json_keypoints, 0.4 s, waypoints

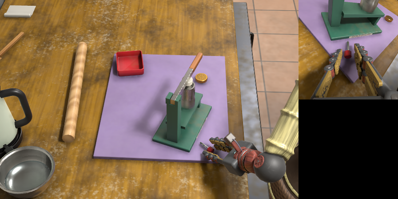R 559 504 40, 53 -64 -56, -59 -75 29, 32. Camera 576 1534 1224, 12 -72 -69, -99 -14 -3
{"arm": {"points": [494.7, 580.6, 106.7, 574.0, 523.5, 32.5, 543.4, 484.7, 47.6]}}

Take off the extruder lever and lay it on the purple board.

{"arm": {"points": [524.2, 556.0, 227.2, 586.1, 507.3, 133.0, 546.3, 474.6, 138.0]}}
